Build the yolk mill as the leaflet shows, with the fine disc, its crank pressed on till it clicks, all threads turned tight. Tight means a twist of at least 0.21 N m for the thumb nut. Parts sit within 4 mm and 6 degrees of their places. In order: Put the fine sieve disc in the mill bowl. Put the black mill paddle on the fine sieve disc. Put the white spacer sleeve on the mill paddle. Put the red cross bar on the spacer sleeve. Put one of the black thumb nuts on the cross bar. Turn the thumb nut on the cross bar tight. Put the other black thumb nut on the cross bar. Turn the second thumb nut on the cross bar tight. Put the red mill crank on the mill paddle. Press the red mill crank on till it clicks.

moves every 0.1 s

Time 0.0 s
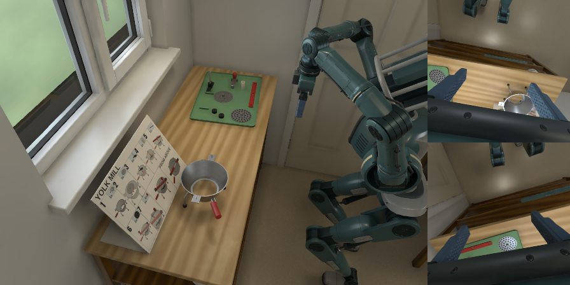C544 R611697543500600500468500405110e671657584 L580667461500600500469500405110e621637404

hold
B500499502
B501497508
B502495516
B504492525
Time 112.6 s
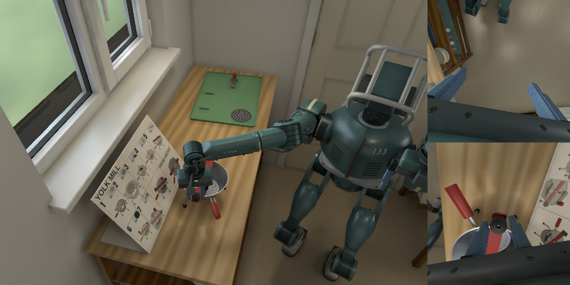C544 R490729416500600500402500478036e564669430 L629667365500600500582500443110e696637387

R500500500501446500500
R500500500500446500500
R500499500500448499500
R500499501500455499500
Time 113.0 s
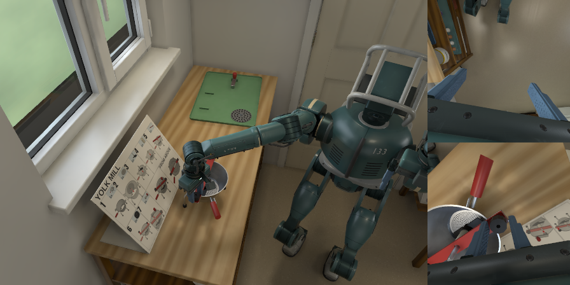C544 R490729416500600500445500416036e563666433 L629667365500600500582500443110e696637387

R500500500500465500500
R500500500500480500500
R500500500500492500500
hold
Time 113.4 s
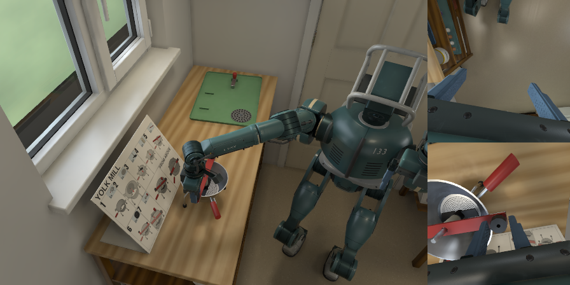C544 R490729416500600500476500403036e562664435 L629667365500600500582500443110e696637387

hold
R500500500500501500464
hold
hold
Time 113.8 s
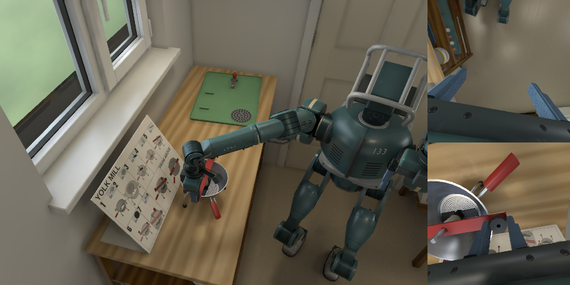C544 R490729416500600500476500403029e562664435 L629667365500600500582500443110e696637387

hold
R500500500500502500500
R500500500500513500500
R500500500500526500500
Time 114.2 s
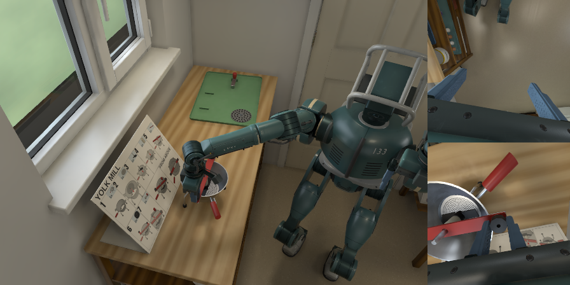C544 R490729416500600500473500404028e563665434 L629667365500600500582500443110e696637387

R500500500500539500500
R500500499500548500500
R500500499500553500500
R500500499500554501500e502505495
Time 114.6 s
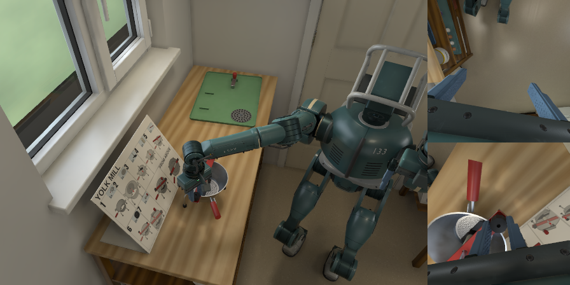C544 R490729416500600500418500443028e564668432 L629667365500600500582500443110e696637387

R500500499500554501500
R500500499500554500500
R500500499500554501500
R500500499500554501500
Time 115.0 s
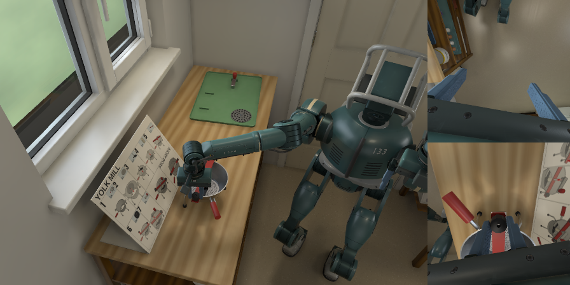C544 R490729416500600500401500516028e564670429 L629667365500600500582500443110e696637387

R500500500500554501500
R499501500500554501500
R499501500500554501500
R499501500500554501500
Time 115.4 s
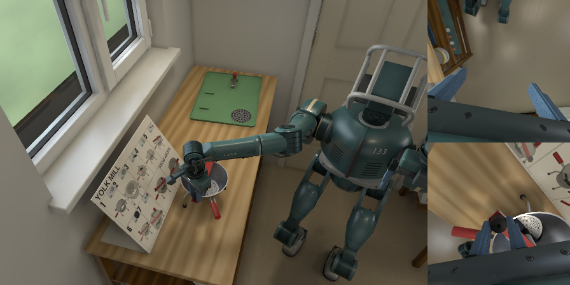C544 R490729416501600500441501581028e565674427 L629667365500600500582500443110e696637387

R499501500500554501500
R499501500500554501500
R499501500500554501500
R499501500501554501500e501504498
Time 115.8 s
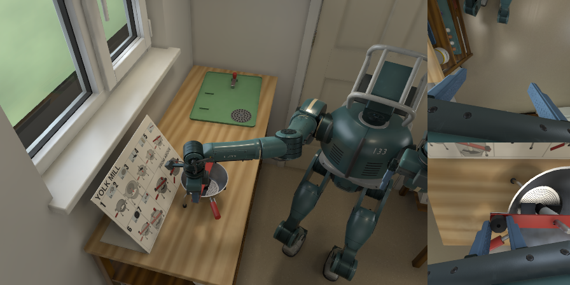C544 R491729416500600499514501599028e565677426 L629667365500600500582500443110e696637387

R499501501501554501500
R499501501500554501500
R499501501500554500500
R499501501500554500500
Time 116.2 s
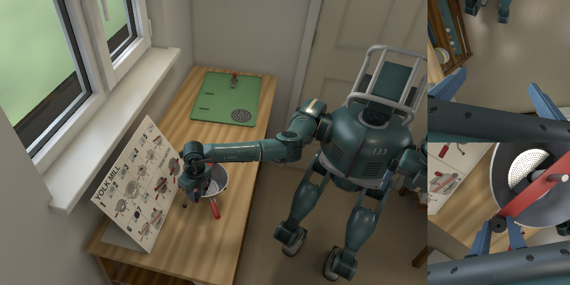C544 R490729416500600499579500561028e565679425 L629667365500600500582500443110e696637387

R499501501501555500500
R499501501501554500500
R500501501500554500500
R500501502500553500500
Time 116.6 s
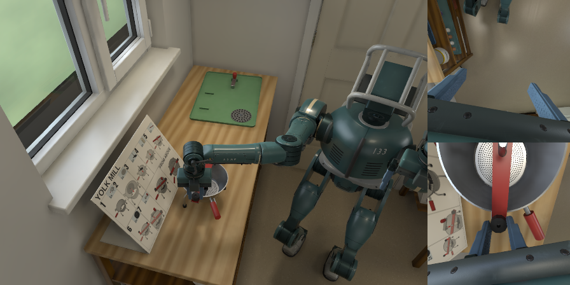C544 R490729416500600499599500489028e565682424 L629667365500600500582500443110e696637387

R500501502500546500500
R500501501500535500510
R500501501501521500508
hold
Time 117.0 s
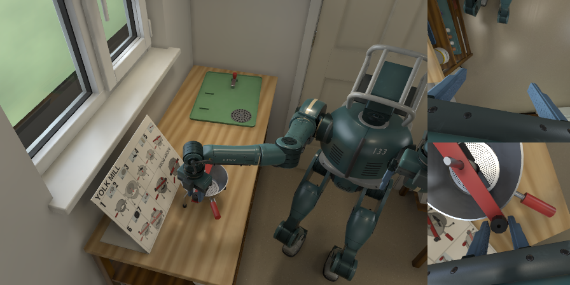C544 R490729416500600500581500441036e565684423 L629667365500600500582500443110e696637387

hold
R500500500500498500500
R500500500500487500500e501495501
R500500500500474500500
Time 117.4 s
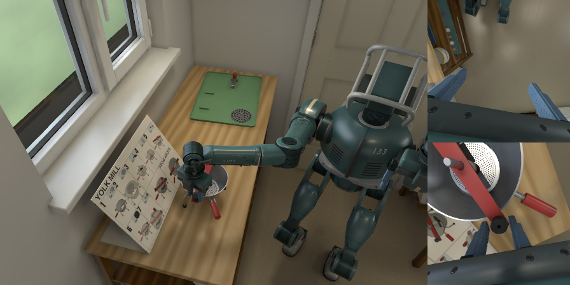C544 R490729416500600500584500446036e565683424 L629667365500600500582500443110e696637387

R500500500499460500500
R500500500500451500500
R500500500500447500500
R500500500500446500500
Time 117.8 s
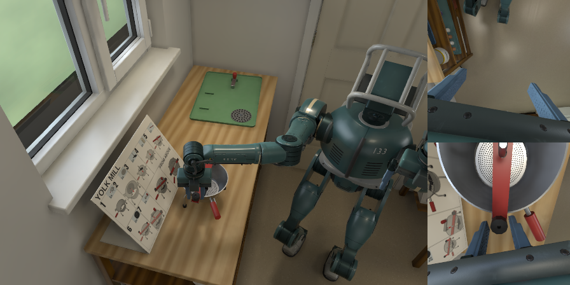C544 R490729416500600500600500507036e565681424 L629667365500600500582500443110e696637387

R500500501500446500500
R500500500500446500500e500492503
R500499500500446500500
R500499500501446500500
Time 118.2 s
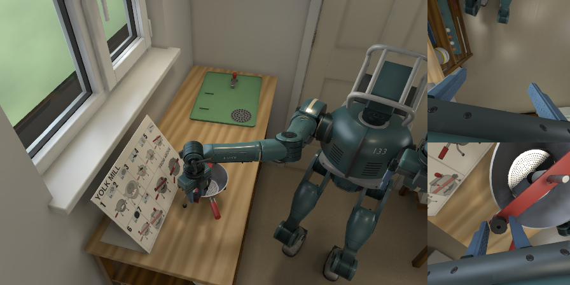C544 R490729416500600499566501575036e565679425 L629667365500600500582500443110e696637387

R500500500501446500500
R500500500500446500500
R500500500500446499500
R500500500500446499500e499491505
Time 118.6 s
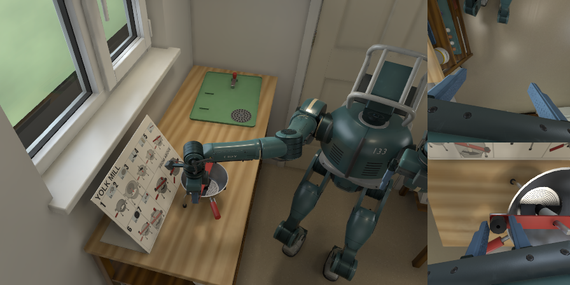C544 R490729416500600500495500600036e565677426 L629667365500600500582500443110e696637387

R500500500500446500500
R500499500500446500500
R500500500500446500500
R499500500500446500500
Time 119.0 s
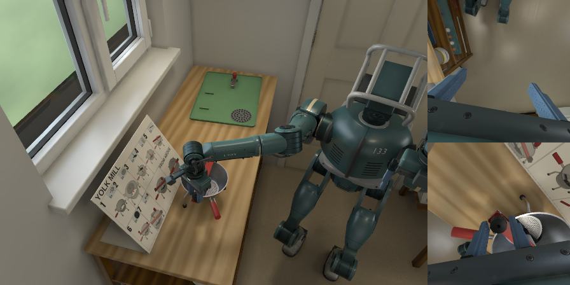C544 R490729416500600500426500568036e565673428 L629667365500600500582500443110e696637387

R500500501500446500500
R500500500500446500500
R500500500500446500500e498490507
R500500500500446500500
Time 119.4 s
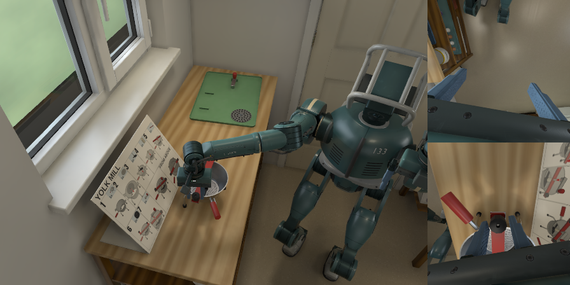C544 R490729416500600500400500497036e564670430 L629667365500600500582500443110e696637387

R500499500500446500500
R500500500501446500500
R500500500501446500500
R500500500500448499500
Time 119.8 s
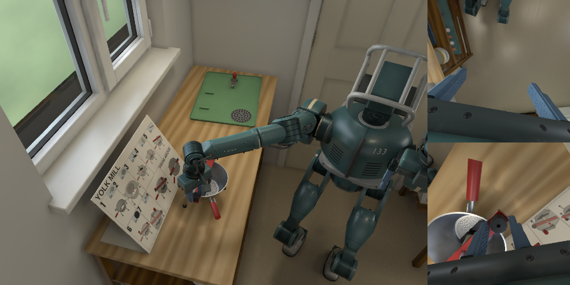C544 R490729416499600500431500428036e564667432 L629667365500600500582500443110e696637387

R500499500500455499500
R500500500500465500500
R500500500500480500500
R500500500500493500500
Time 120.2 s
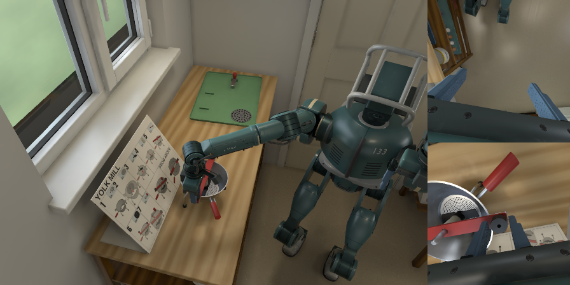C544 R490729416500600500473500404036e563665434 L629667365500600500582500443110e696637387

hold
hold
R500500500500500500496
hold
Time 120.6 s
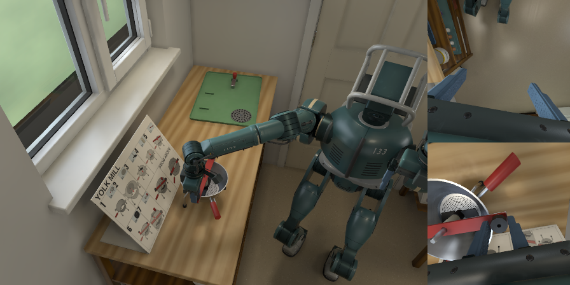C544 R490729416500600500476500403032e563665434 L629667365500600500582500443110e696637387

R499500499500500500468
hold
hold
hold
R500500500500507500500
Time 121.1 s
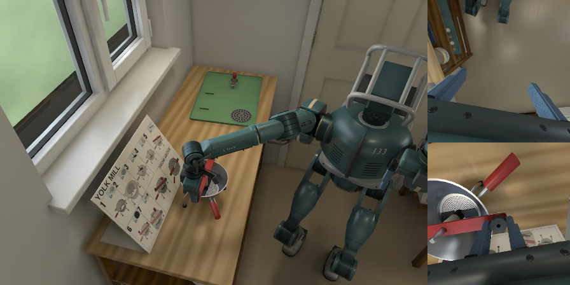C544 R490729416500600500476500403028e562665434 L629667365500600500582500443110e696637387

R500500500500519500500
R500500500500533500500
R500500500500545500500
R500500500500552500500
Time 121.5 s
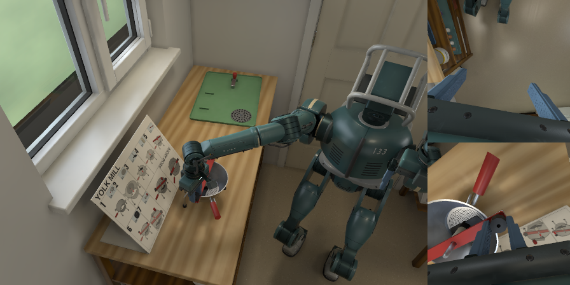C544 R490729416500600500438500422028e563667432 L629667365500600500582500443110e696637387

R500500500500554500500e502506495
R499500500500553500500
R499500500500554501500
R499500500500554501500
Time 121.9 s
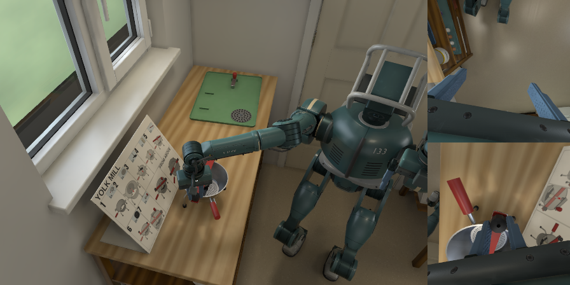C544 R490729416500600500403500477028e564670430 L629667365500600500582500443110e696637387

R500500500500554500500
R499500500500554501500
R499501500500554501500
R499501500500554501500
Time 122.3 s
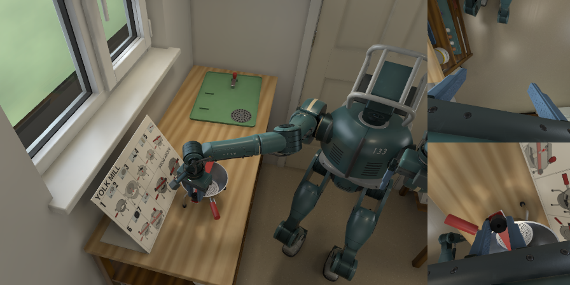C544 R490729416501600500420501560028e564674428 L629667365500600500582500443110e696637387

R499501500500554501500
R499501500500554501500e501505497
R499501500500554501500
R499501500500554501500
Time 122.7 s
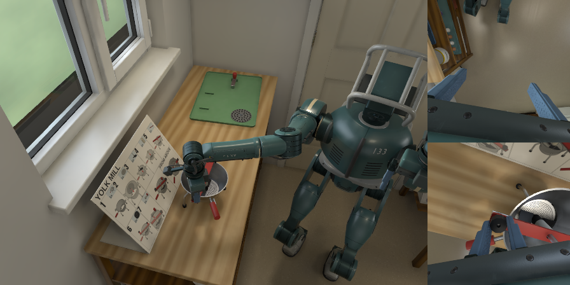C544 R490729416501600499485501599028e565676426 L629667365500600500582500443110e696637387

R499501501501554501500
R499501501501555501500
R499501501501554501500
R499501501501554500500
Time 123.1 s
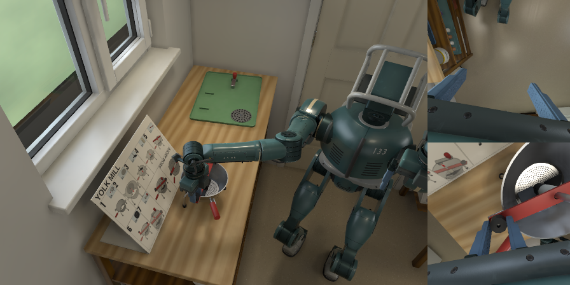C544 R490729416500600499558500581028e565679425 L629667365500600500582500443110e696637387

R499501502500554500500
R499501502501554500500e500504499
R499501502501554500500
R500501502500554500500
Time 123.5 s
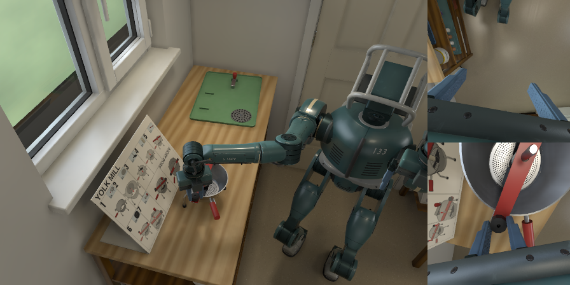C544 R490729415500600499596500527028e565681424 L629667365500600500582500443110e696637387

R500501502500554500500
R500501502500550500500
R500501502501542500500
R501501502501529500510
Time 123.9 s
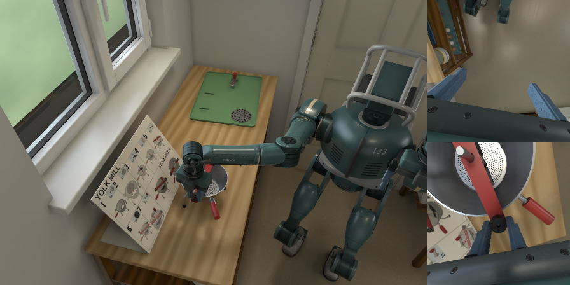C544 R490729415500600499590500456028e564683424 L629667365500600500582500443110e696637387

R501501502501513500508
hold
R500500500500500500500
R500500500500493500500
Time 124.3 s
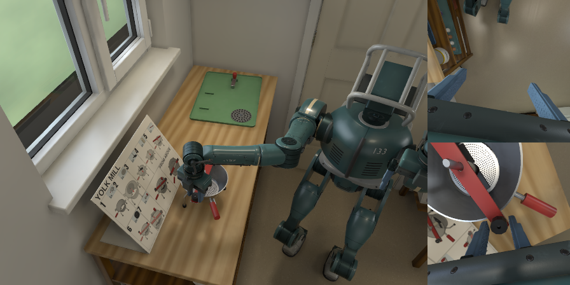C544 R490729416500600500580500441036e565684423 L629667365500600500582500443110e696637387

R500500500500481500500
R500500500500467500500e501494502
R500500500500455500500
R500500501500449500500
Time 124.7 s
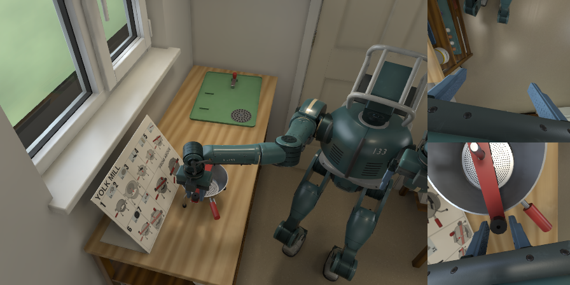C544 R490729416500600500598500479036e565682424 L629667365500600500582500443110e696637387

R500500500500446500500
R500500500500446500500
R500500500500446500500
R499500500500446500500
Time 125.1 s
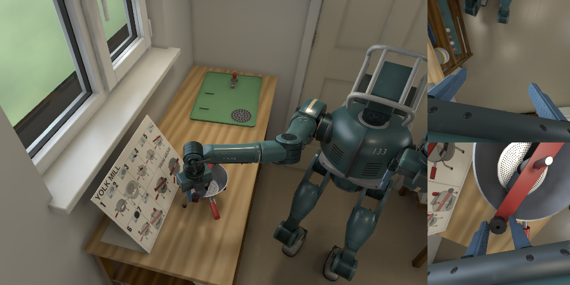C544 R490729416500600500589500545036e565680424 L629667365500600500582500443110e696637387

R499500500500446500500e499492503
R500500500501446500500
R501499500500446500500
R500500500500446500500
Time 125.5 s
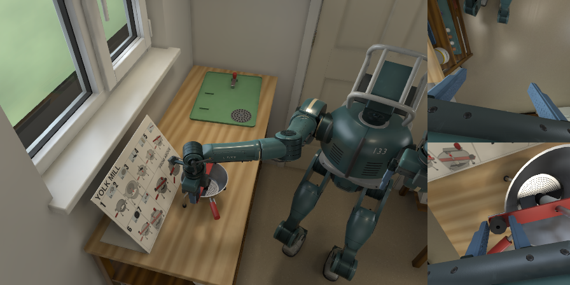C544 R490729416500600500523500597036e565678425 L629667365500600500582500443110e696637387

R500500500500447500500
R500500500500446500500
R500500500500446500500e499491505
R500500500501446500500
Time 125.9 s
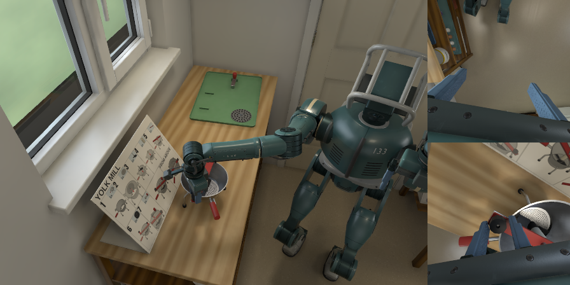C544 R490729416500600500449500586036e565675427 L629667365500600500582500443110e696637387

R500500500501446500500
R500499500500446500500
R500500500500446499500
R500500500500446499500
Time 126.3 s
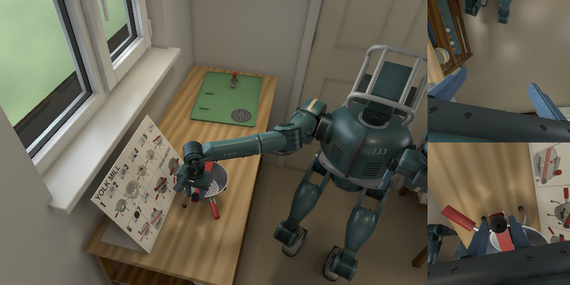C544 R490729416500600500403500526036e564672429 L629667365500600500582500443110e696637387

R500500500500446500500
R500500500500447500500e498489507
R500499500500447500500
R500500500500446500500
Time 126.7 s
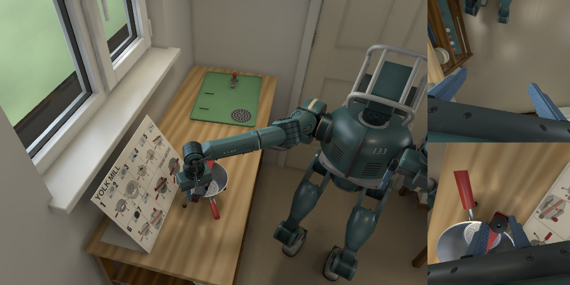C544 R490729416500600500413500451036e563668431 L629667365500600500582500443110e696637387

R500500500500446500500
R500500500501451500500
R500499500500459500500
R500500500500472500500
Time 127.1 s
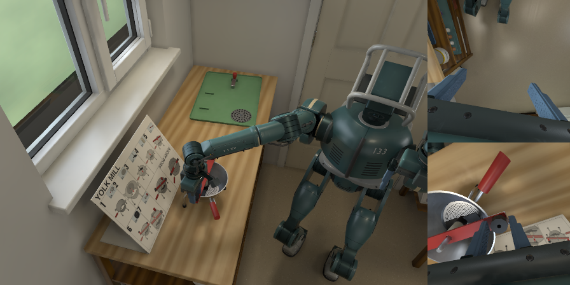C544 R490729416500600500465500406036e563665434 L629667365500600500582500443110e696637387

R500500500500487499500
hold
R500500500500500500500
hold
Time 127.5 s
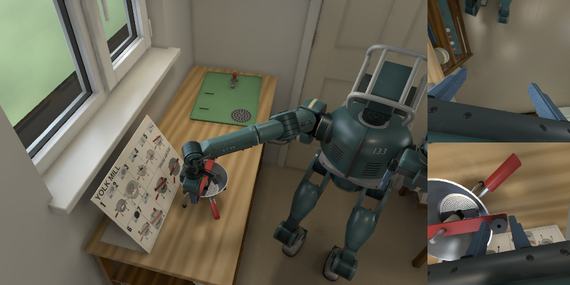C544 R490729416500600500476500403036e562665434 L629667365500600500582500443110e696637387

hold
R500500500500500500496
R499500499500500500464
hold
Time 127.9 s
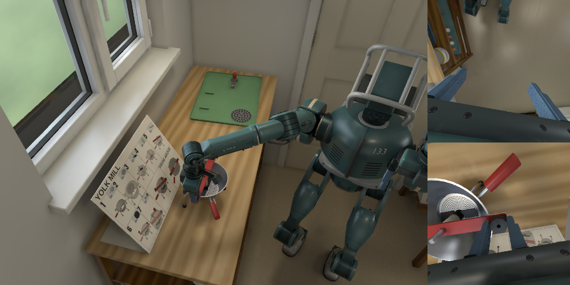C544 R490729416500600500476500403028e562665434 L629667365500600500582500443110e696637387

hold
hold
R500500500500502500500
R500500500500514500500
R500500500500528500500
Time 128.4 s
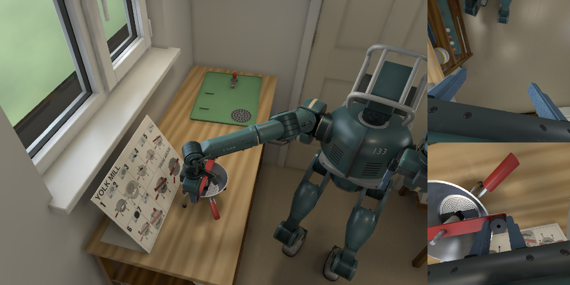C544 R490729416500600500469500405028e562665434 L629667365500600500582500443110e696637387

R500500500500543500500
R500500500500553500500
R500500500500557500500
R500500500500558500500
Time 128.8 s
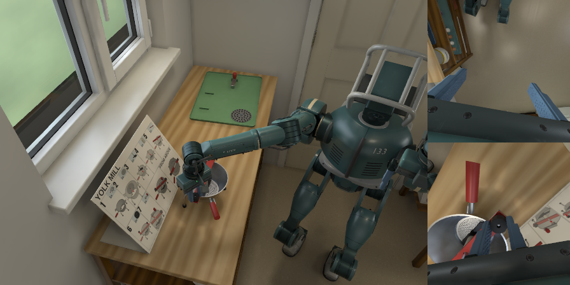C544 R490729416500600500415500448028e563669431 L629667365500600500582500443110e696637387

R500501500500558500500
R500501500500558500500
R500501500500558500500
R500501500500558501500e502506496
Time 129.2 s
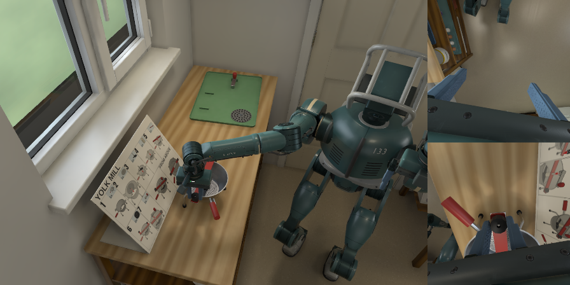C544 R490729416500600500404500527028e564673428 L629667365500600500582500443110e696637387

R500501500500558501500
R500501500500558501500
R500501500500558501500
R500501501500558501500
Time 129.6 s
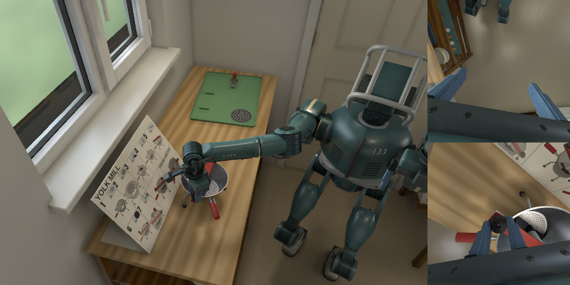C544 R490729416500600500456501590028e564675427 L629667365500600500582500443110e696637387

R500501501500558501500
R500501501500558500500
R500501501500559500500
R500501501500559500500e500504498
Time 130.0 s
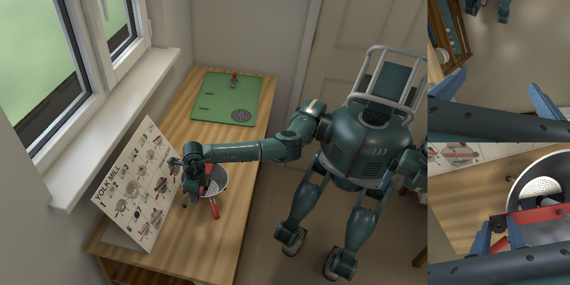C544 R490729416500600500537500593028e565679425 L629667365500600500582500443110e696637387

R500501501500558500500
R500501501500558500500
R500501501500558500500
R500501501500558500500
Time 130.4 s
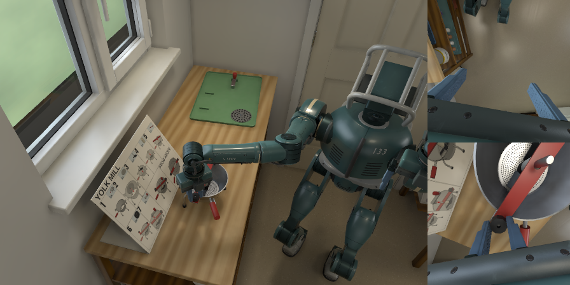C544 R490729416500600500589500545028e565681424 L629667365500600500582500443110e696637387

R500501501500558500500
R500501501500557500500
R501501501500550500500
R501501502500539500510
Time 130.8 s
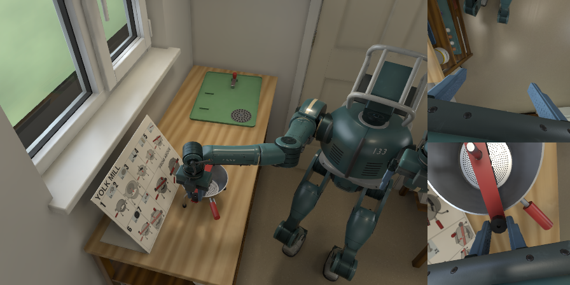C544 R490729416500600500591500459028e564684424 L629667365500600500582500443110e696637387

R501501502500522500508
R500501501
hold
R499500500500498500500
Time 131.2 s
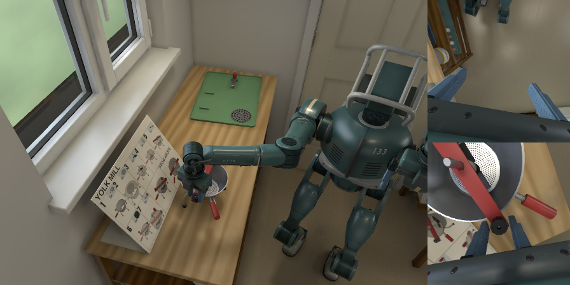C544 R490730416500600500582499442036e565684423 L629667365500600500582500443110e696637387

R500500500500486500500
R500500500500472500500e501493502
R500500500500457500500
R500499500500448500500
